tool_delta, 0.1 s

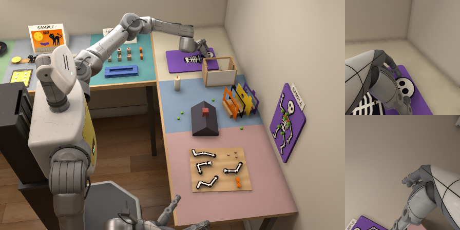R 55 938 440, 73 -2 68, 68 0 -73, 104, tips 9 -10 133, 25 112 135, 7 113 135, -11 113 131. L 214 1197 1537, 64 77 2, 2 0 -100, 31, tips 14 -17 125, 17 -81 124, 7 -48 70, -11 -46 61. Base. Camera 1233, 0 75 66, 100 0 0

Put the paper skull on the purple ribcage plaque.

R500500500500500500500 L498501502500500500485t500495500i500506499m500500500r500500500 B500500500
